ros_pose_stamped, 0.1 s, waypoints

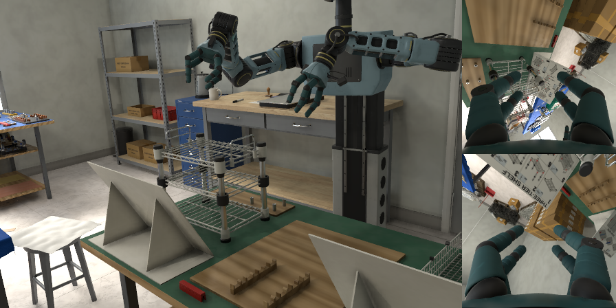R 715 -151 512, 72 7 -69, -42 84 -35, 44, tips 19 -30 131, 19 30 131, -19 30 131, -19 -30 131. L 564 97 417, 55 -26 -79, 83 15 53, 54, tips 18 35 131, 19 -35 131, -19 -35 131, -19 35 131. Base. Camera 1654 733 627, -74 -62 -26, -62 78 -7
right_pose: {position: {x: 0.7152, y: -0.1508, z: 0.5119}, orientation: {x: -0.273, y: 0.877, z: -0.080, w: 0.388}}
right_gripper: {position: 0.0443}
right_thumb: {thumb_x: 0.0187, thumb_y: -0.0304, thumb_z: 0.1310}
right_index: {index_x: 0.0186, index_y: 0.0301, index_z: 0.1312}
right_middle: {middle_x: -0.0186, middle_y: 0.0296, middle_z: 0.1310}
right_ring: {ring_x: -0.0186, ring_y: -0.0299, ring_z: 0.1309}
left_pose: {position: {x: 0.5636, y: 0.0973, z: 0.4174}, orientation: {x: 0.643, y: 0.694, z: 0.097, w: 0.309}}
left_gripper: {position: 0.0539}
left_thumb: {thumb_x: 0.0182, thumb_y: 0.0350, thumb_z: 0.1314}
left_index: {index_x: 0.0186, index_y: -0.0351, index_z: 0.1310}
left_middle: {middle_x: -0.0186, middle_y: -0.0351, middle_z: 0.1309}
left_ring: {ring_x: -0.0186, ring_y: 0.0353, ring_z: 0.1313}
base: {forward: 0.0000, left: 0.0000, turn_left: 0.000}

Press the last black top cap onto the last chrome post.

right_pose: {position: {x: 0.6344, y: -0.1949, z: 0.5234}, orientation: {x: -0.462, y: 0.798, z: -0.148, w: 0.357}}
right_thumb: {thumb_x: 0.0187, thumb_y: -0.0302, thumb_z: 0.1310}
right_index: {index_x: 0.0186, index_y: 0.0309, index_z: 0.1308}
right_middle: {middle_x: -0.0186, middle_y: 0.0298, middle_z: 0.1312}
right_ring: {ring_x: -0.0186, ring_y: -0.0297, ring_z: 0.1310}
left_pose: {position: {x: 0.5633, y: 0.0970, z: 0.4176}, orientation: {x: 0.641, y: 0.697, z: 0.095, w: 0.307}}
left_gripper: {position: 0.0538}
left_index: {index_x: 0.0186, index_y: -0.0350, index_z: 0.1312}
left_middle: {middle_x: -0.0186, middle_y: -0.0360, middle_z: 0.1308}
left_ring: {ring_x: -0.0186, ring_y: 0.0355, ring_z: 0.1315}
base: {forward: 0.0002, left: -0.0002, turn_left: 0.000}
